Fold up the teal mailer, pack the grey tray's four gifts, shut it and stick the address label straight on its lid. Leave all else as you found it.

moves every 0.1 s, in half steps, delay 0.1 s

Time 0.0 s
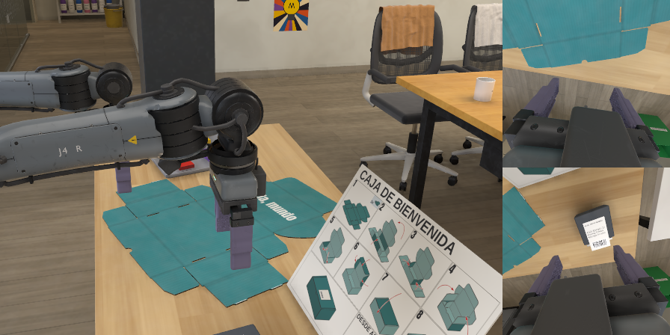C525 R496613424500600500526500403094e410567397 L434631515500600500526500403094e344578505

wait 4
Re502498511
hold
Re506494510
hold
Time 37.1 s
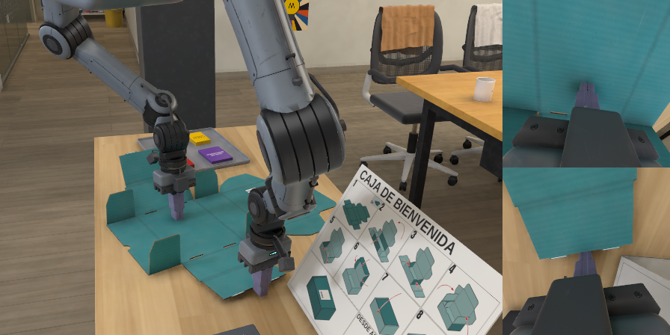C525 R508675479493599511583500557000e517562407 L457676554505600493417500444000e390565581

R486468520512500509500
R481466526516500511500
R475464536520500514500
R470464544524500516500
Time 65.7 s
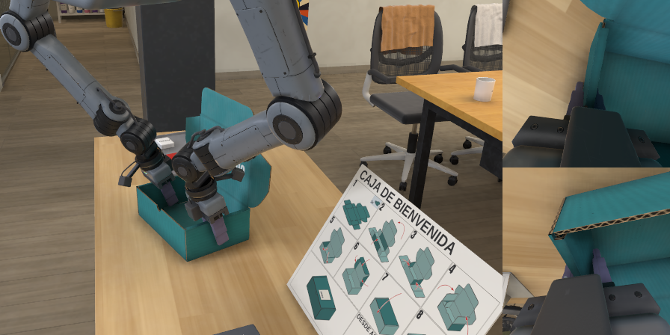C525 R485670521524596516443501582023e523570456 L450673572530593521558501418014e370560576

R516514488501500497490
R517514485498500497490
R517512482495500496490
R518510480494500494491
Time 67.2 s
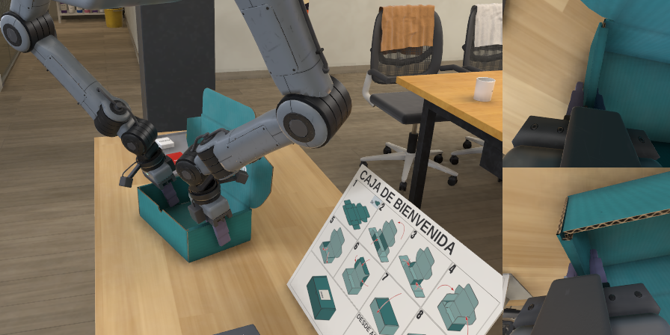C525 R487670520523596518443498582016e527568455 L451673571530593521558500418014e370561575

R512522486
R513520483
R513518483
R513516483
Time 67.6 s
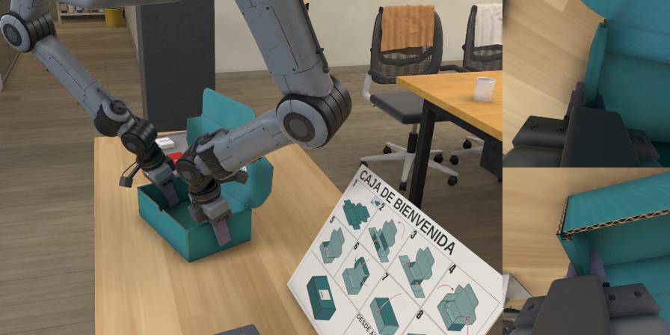C525 R487670520523596518443498582016e527568455 L451673571530593521558500418014e370561575

R513514483
R512512486
R511512487
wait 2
R509518488
R510522489
R511522487
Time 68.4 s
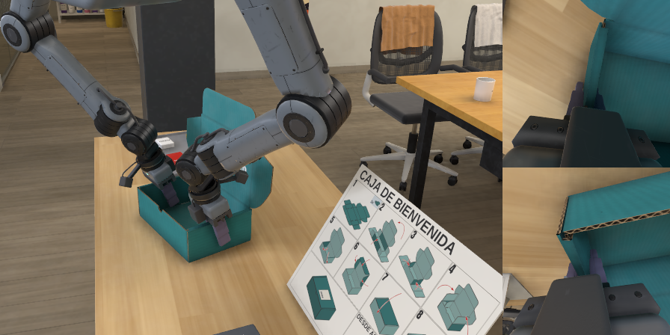C525 R487670520523596518443498582015e527568455 L451673571530593521558500418014e370561575

R513522483
R515520482
R516518481
R516516481
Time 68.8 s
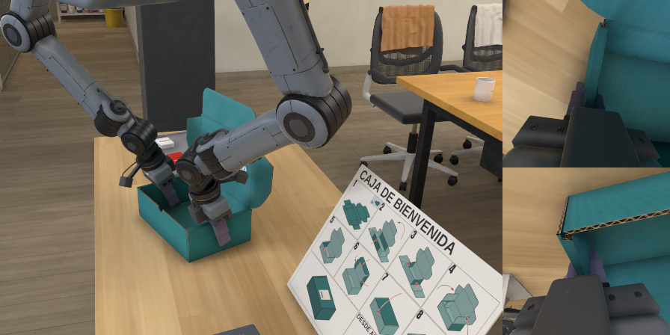C525 R487670520523596518443498582015e527568455 L451673571530593521558500418014e370561575

R515512482
R513512483
R511512487
hold
hold
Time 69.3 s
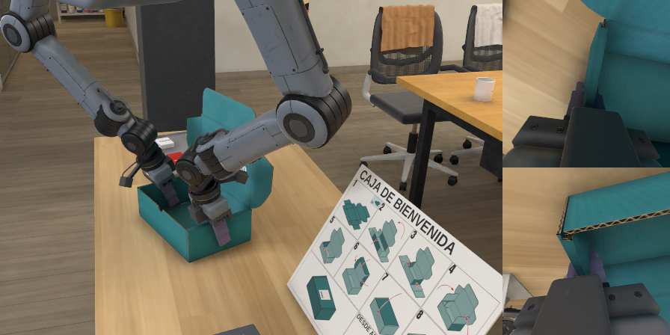C525 R487670519523596518443498582015e527568455 L451673571530593521558500418014e370561575

R510518489
R510522489
R511522487
R513522483
R515520479
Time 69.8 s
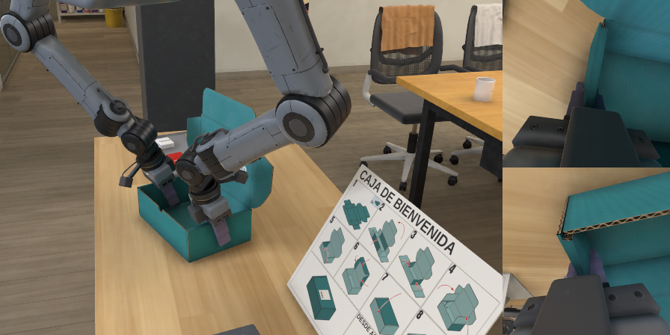C525 R487670519523596518443499582015e527568455 L451673571530593521558500418014e370561575

R517518478
R517516478
R517512478
R513512483
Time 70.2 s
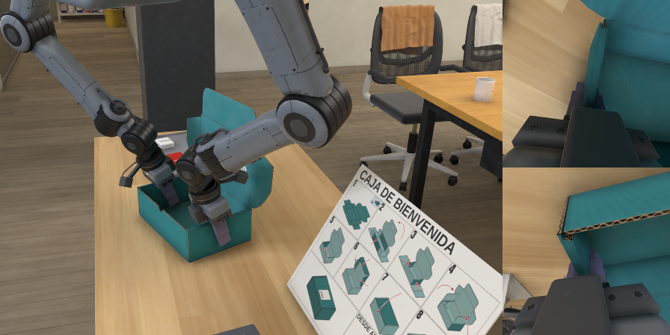C525 R487670519523596518443498582015e527568454 L451673571530593521558500418014e370561575

R510512489
R508512490
hold
hold
R506520494497500499505
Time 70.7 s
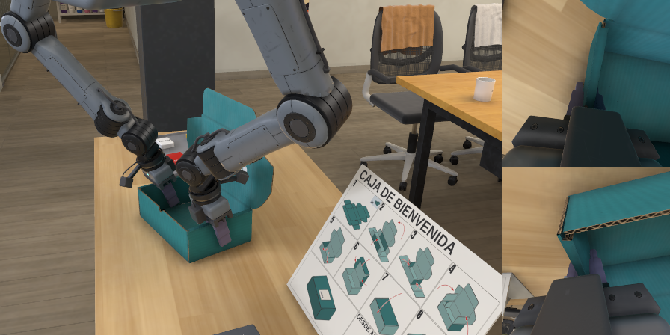C525 R487670519523596518443499582015e527568455 L451673570530593521558500418014e370561575

R504530495
R504536495
R504540495
R502534496499502498505
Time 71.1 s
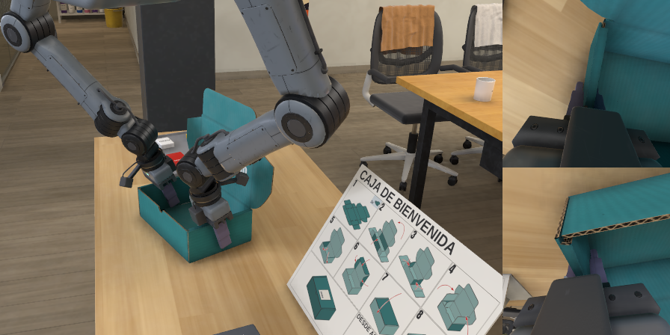C525 R487672519523596517442499582016e526569455 L451673570530593521558500418014e370561575

hold
hold
hold
R503506493502500499490
R505496492
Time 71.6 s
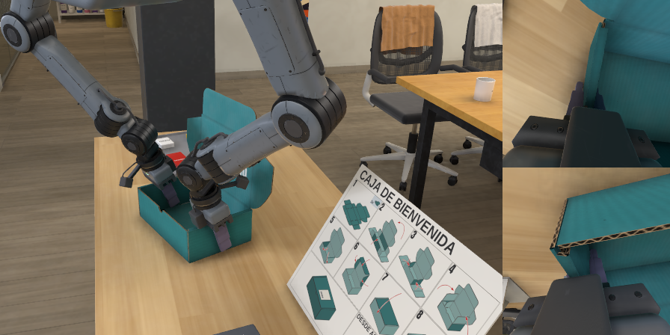C525 R487674519524596517443500582016e525569456 L451673570530593521558500418014e370561575

R505494490
R507498489
R507498489502500499493
R508496490502500499493
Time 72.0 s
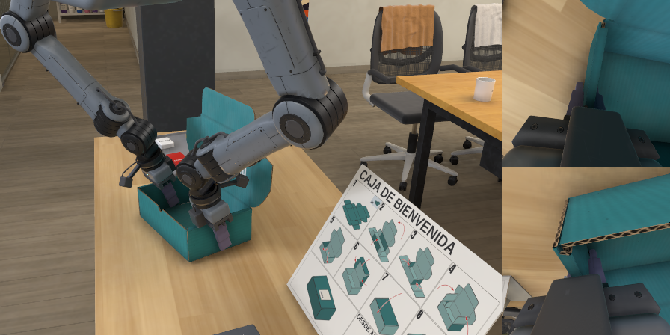C525 R487673519524596516443500582013e525569455 L451673570531593521557499418014e370561575

R506496491503500501493
R508494493
R506496494
R502498496504500502500
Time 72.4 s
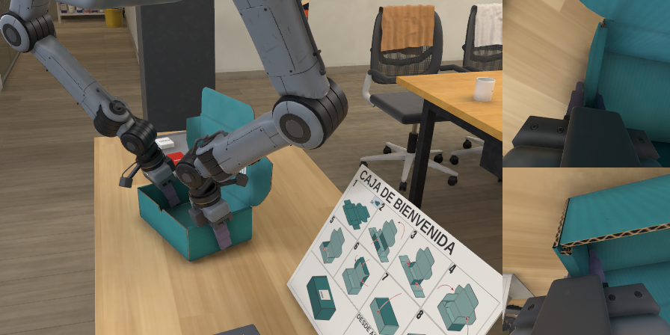C525 R488672518525596515443502582013e525569455 L452673570531593520557498418014e370561575

hold
R502500496
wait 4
R502508496504502502505
R502516496
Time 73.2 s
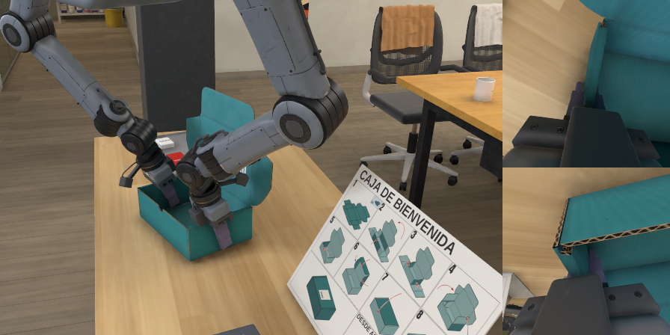C525 R488672518525596515443502582013e525569455 L451673570531593520557499418014e370561575

R502518496
R504516495
R504516495
hold
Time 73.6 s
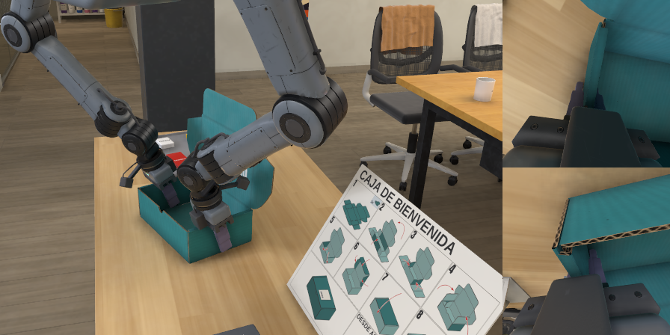C525 R488674518523596516443500582014e525569456 L451673570530593521558500418014e370561575

hold
hold
R499504503501500497526 L494502509501502497526
R495494508 L495498508
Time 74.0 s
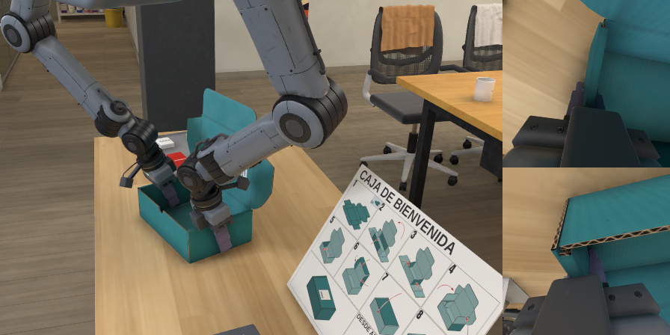C525 R488674518524596516443500582020e525569456 L451673570530593521558500418014e370561575

R494492509
R495490503 L497490499
R488456491 L486458488
R476418484 L472420482e457456529
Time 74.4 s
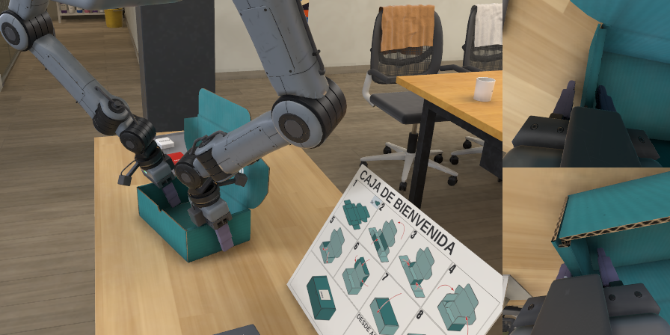C525 R487671519525595517443501582040e525569456 L450671570531593521557500418040e369560576

R473402483 L466404479e453446534
R476406484 L469408479e457450526
R487442489 L482444485e476470515
R495482496
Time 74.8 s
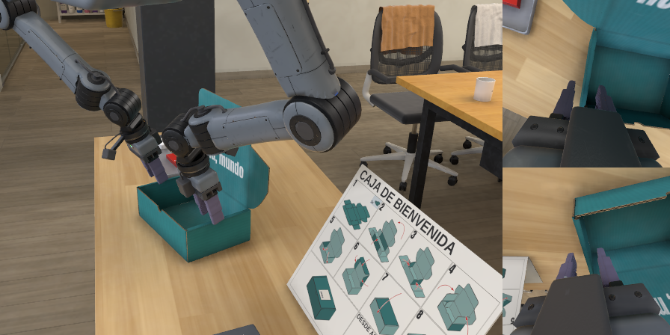C525 R481651516524596517443500582040e529567449 L443651566531593521557500418040e359549582

hold
R500500500
hold
hold
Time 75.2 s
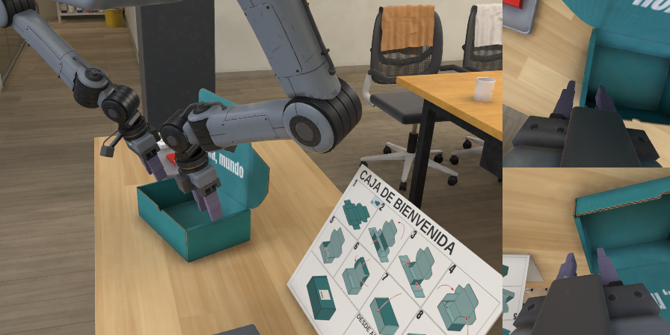C525 R481650516525595517443500582040e529568448 L443651566531593521557500418040e358548583

L503500501
hold
hold
hold
R508458490 L492456510
